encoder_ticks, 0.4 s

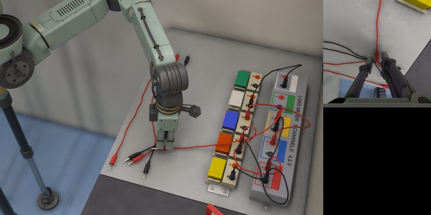R joints -41 102 89 114 -105 -87 108, 640 -128 49, -6 0 -100, 0 -100 0, 22. Torso joints 620. Base. Camera 621 -873 1084, 1 64 -77, 100 -2 -1
1581,3208,3062,3346,858,1058,3272,22,620,0,0,2048

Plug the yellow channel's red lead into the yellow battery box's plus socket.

1584,3186,3089,3359,895,1078,3253,22,620,0,0,2048
